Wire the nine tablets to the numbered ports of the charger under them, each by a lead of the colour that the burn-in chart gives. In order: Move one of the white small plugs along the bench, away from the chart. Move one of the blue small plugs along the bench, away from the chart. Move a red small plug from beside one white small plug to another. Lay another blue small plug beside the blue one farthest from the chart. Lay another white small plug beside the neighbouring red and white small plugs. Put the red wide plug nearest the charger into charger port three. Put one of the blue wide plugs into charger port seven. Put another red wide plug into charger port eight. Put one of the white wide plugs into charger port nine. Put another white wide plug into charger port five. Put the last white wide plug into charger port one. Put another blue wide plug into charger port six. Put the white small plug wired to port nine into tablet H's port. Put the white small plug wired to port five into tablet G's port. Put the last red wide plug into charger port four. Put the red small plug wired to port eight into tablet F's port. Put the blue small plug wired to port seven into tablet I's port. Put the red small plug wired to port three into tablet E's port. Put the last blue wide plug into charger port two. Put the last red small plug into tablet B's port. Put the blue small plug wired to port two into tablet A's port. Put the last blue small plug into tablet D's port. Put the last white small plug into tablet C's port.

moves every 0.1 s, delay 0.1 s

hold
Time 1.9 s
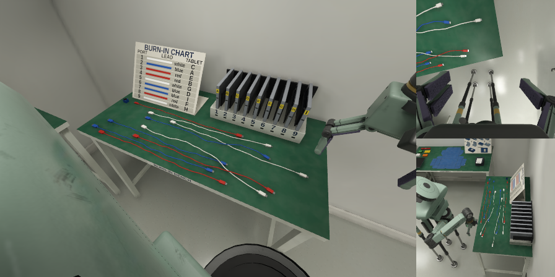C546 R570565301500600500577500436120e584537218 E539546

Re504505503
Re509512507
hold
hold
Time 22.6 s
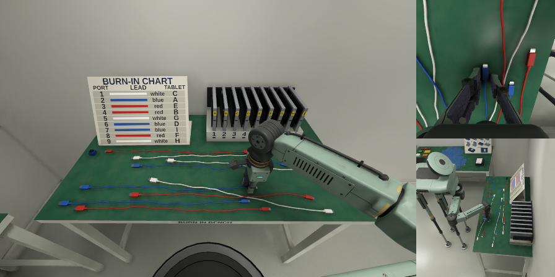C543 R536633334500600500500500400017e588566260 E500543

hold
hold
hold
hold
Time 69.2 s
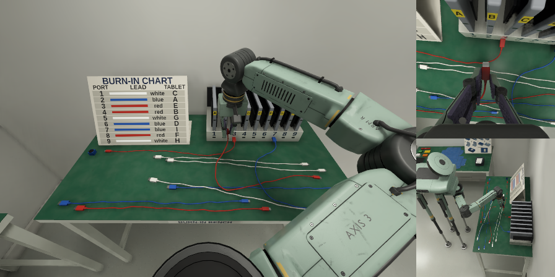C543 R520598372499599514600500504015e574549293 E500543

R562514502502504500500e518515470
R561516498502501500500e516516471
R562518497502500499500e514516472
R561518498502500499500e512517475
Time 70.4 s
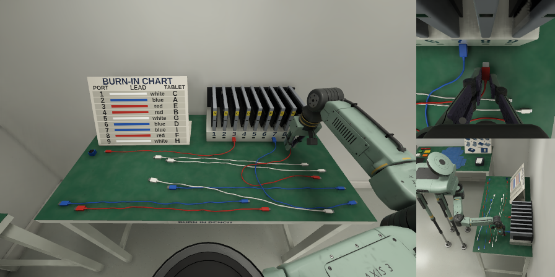C543 R586624379500598520600500499015e586571275 E500543

R499507509
hold
R499500500
hold
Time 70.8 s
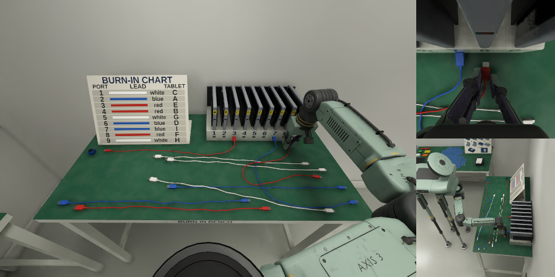C543 R586626382501598521600499499015e585571279 E500543

R499500501
R499500505501500501500
R499500509
R499500509
R499500508
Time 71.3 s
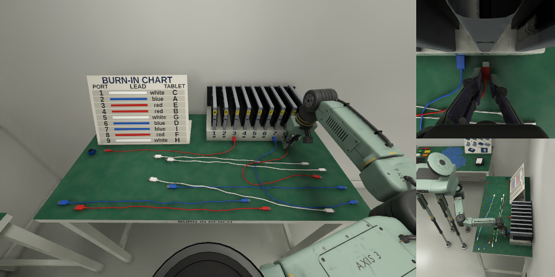C543 R586626384500598521600500499015e584572280 E500543

R500500508
R500499508
R500499508
R500498510
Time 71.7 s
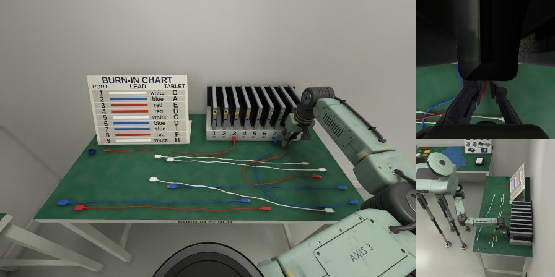C543 R586626387500598521600500499015e583572284 E500543

R500499510
R500499510
hold
R500499506503500500500
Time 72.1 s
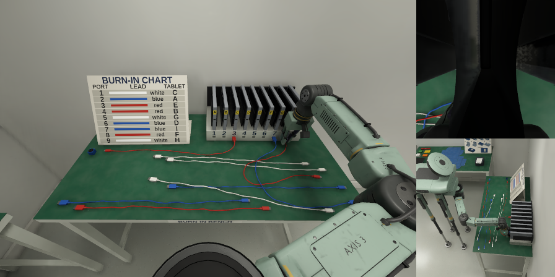C543 R586626389500598519600500499015e582572287 E500543

R499499503
R499499501
R499499501
R499499501
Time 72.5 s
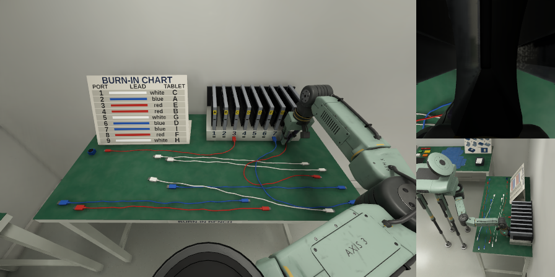C543 R586626389500598520600500499015e582572286 E500543

hold
hold
R500500500500500500500
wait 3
R500500500500500500518
hold
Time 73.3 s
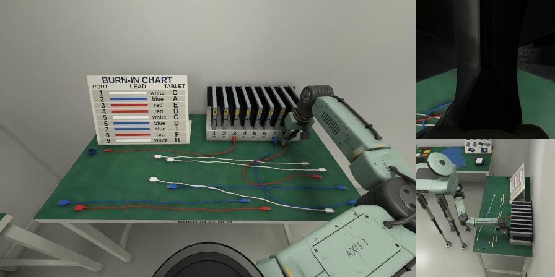C543 R586626389500598521600500499015e583572286 E500543

hold
hold
hold
hold
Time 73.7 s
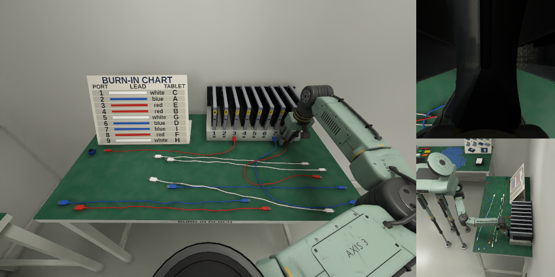C543 R586626389500598521600500499033e583572286 E500543

R499495498501500500500
R496484492501499500500
R487475487500496500500
R469475484499490500500e503488487
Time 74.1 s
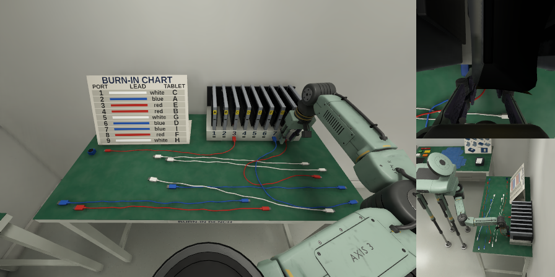C543 R585622386500598522600500500033e583571284 E500543

R452482485499484500500e502490490
R444491488499481500500e500494498
R441496491498479500500e498497505
R438498492498479501500e496500512
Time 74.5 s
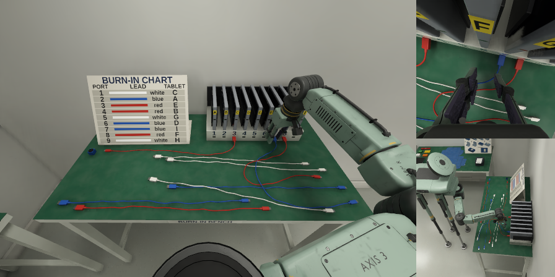C543 R564615381496598520597499525033e584567280 E500543

R438499492498479501500e495500514
R438499492498479500500e493499518
R437498492499479500500e491497521
R439499492499479500500e490497522
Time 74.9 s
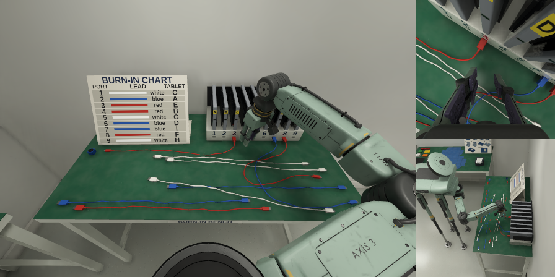C543 R540614377491598516586500550033e582566286 E500543

R440499492499479500500e487500527
R440499492499480500500e484500530
R439499492499480500500e482497530
R438498492499479500500e478496533
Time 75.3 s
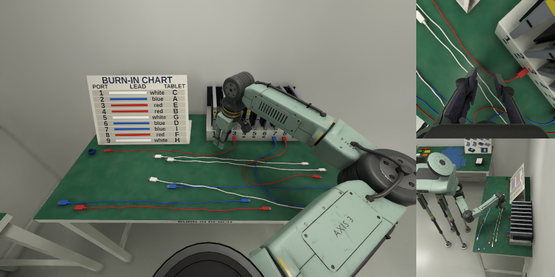C543 R509614373487599511563500577033e576565297 E500543

R440498492499479499500e475499535
R439498492499480499500e471499536
R442500492499481499500e470498533
R444503492500481500500e468499531
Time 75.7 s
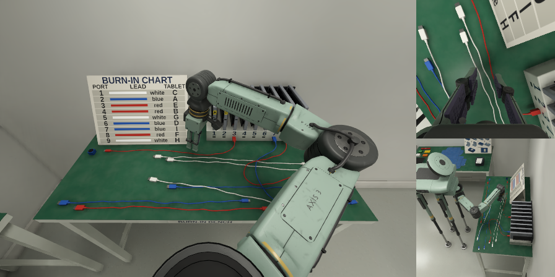C543 R486613370487599506540500592033e565564312 E500543

R452509493500484500500e470503527
R465517495500488500500e477507520
R478521497500492500500
R490520499
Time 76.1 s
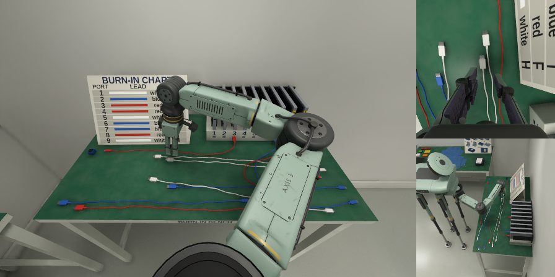C543 R464618367487599501515501599033e553565324 E500543

R497516500
R500508500
R501502500
hold
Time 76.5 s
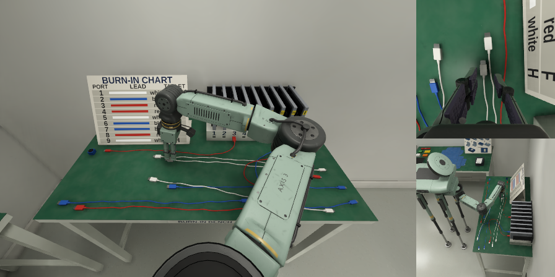C543 R462624367487599501514500599033e551569326 E500543

hold
R500505498500497500490
R499510497500495500500
R499513498500496500500
R499512499
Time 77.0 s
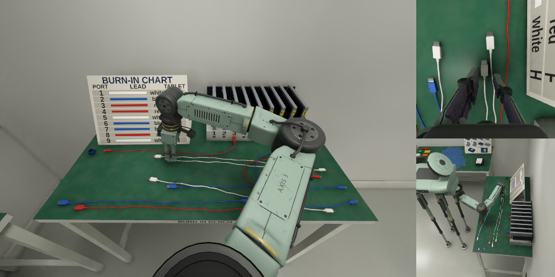C543 R462626366487599501510500600025e551570326 E500543

R500510499
R500508499
R500506500
R500503501
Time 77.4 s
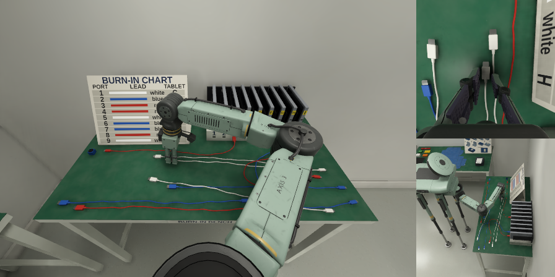C543 R462630366487599501508500600023e551573326 E500543

hold
hold
R500502500
hold
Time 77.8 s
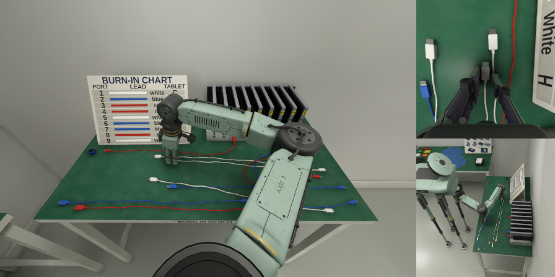C543 R462631366487599501508500600023e551573326 E500543

R500502500500500500477
hold
hold
hold
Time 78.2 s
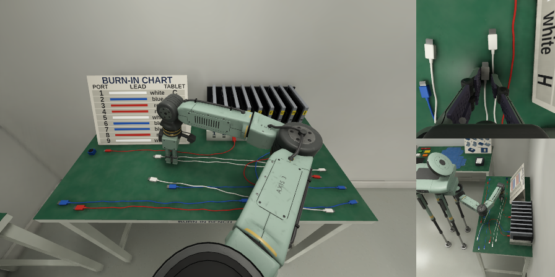C543 R462631366487599502508500600017e551573326 E500543

hold
hold
hold
hold
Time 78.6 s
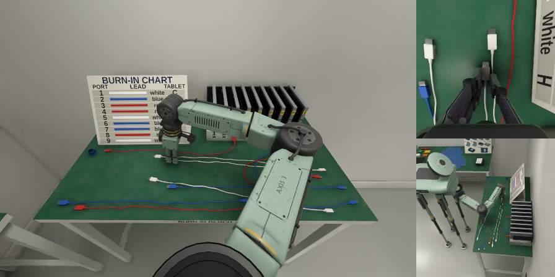C543 R462631366487599502508499600015e551573326 E500543

hold
hold
R506489498e504491496
R515476499499503500500e510485491
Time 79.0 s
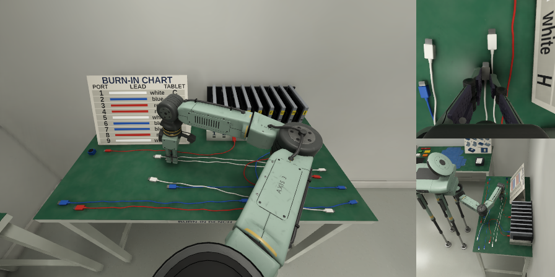C543 R462630366487599501508500600015e552573326 E500543

R527468501500512500500e519483483
R537466503500521500500e524482477
R542472504499526500500e525484474
R542478505499528500500e523486474
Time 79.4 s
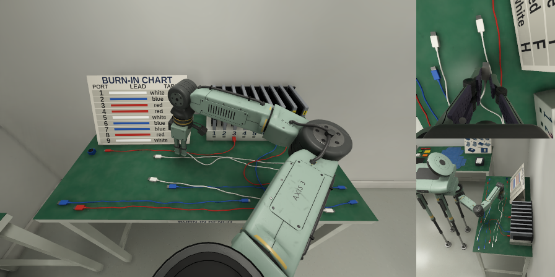C543 R475617367487599504530500595015e559566319 E500543

R542481506500529500500e520485474
R540483506500529500500e517487476
R540484506499529499500e514485477
R541484505499529499500
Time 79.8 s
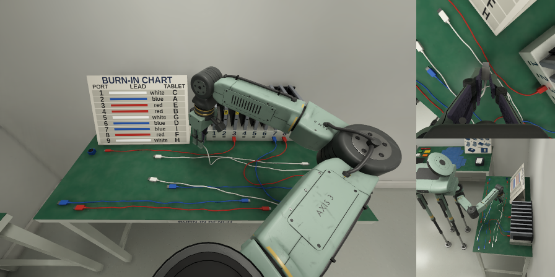C543 R491610369489599509564500577015e568560308 E500543

R540483505500529500500
R541483505500529500500
R545484505500529500500e509486477
R548486505500528500500e508486477
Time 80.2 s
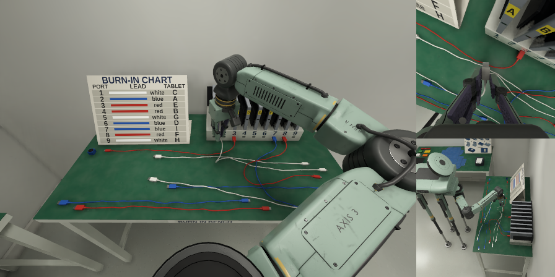C543 R512601371494599512593501537015e573555298 E500543

R553490504501525500500e510492475
R558497502501520499500e512499474
R559505500501513499500e513506474
R560511499502507500500e513512475
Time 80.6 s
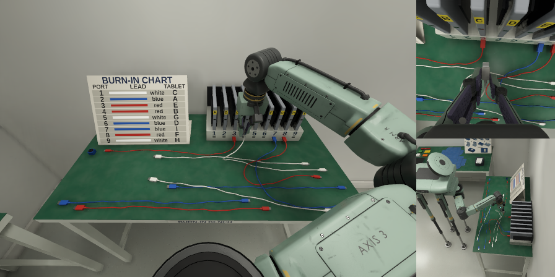C543 R536598373499599514600501503015e578551287 E500543

R558515499502502500500e513515474
R560517498502500499500e511515477
R559517498502500499500e509514480
R559517498502500499500e508516482
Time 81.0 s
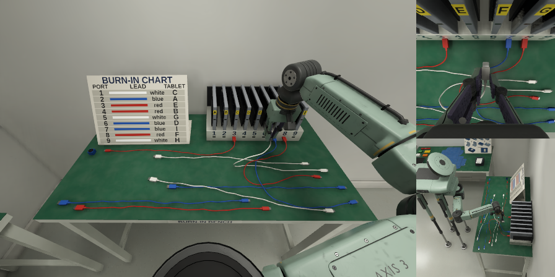C543 R562605372499599517600501499015e583557276 E500543

R557517498502500499500e506515486
R557519499502500499500e505517489
R550521505502500499500e503517498
R543525512502500499500e500514507
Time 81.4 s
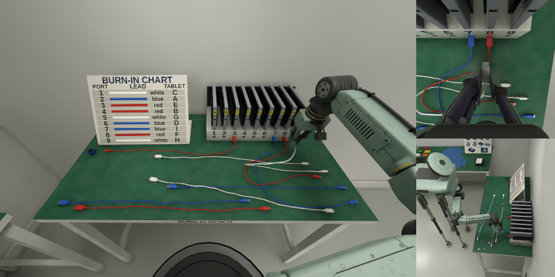C543 R587613371499598520600501499015e586565270 E500543

R526526518
R514524520501500499500
R505518519
R500513515
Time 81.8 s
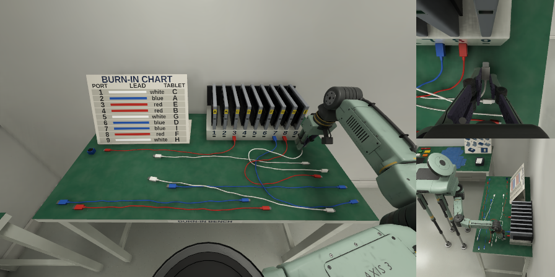C543 R597622377499598521600501499015e586570276 E500543

R498507509
hold
hold
hold
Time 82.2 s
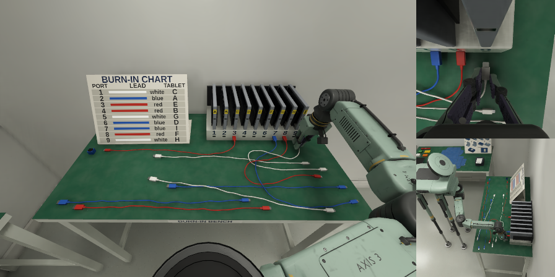C543 R597626382500598521600500500015e585572279 E500543

R500500500
R500500501e500496500
R500499505
R499499510500501500500
R499500511
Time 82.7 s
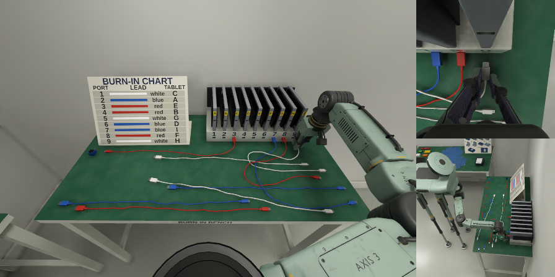C543 R598627382500598521600500500015e585573280 E500543

R500499509
R501498507
R500499507501500500500
R500500508
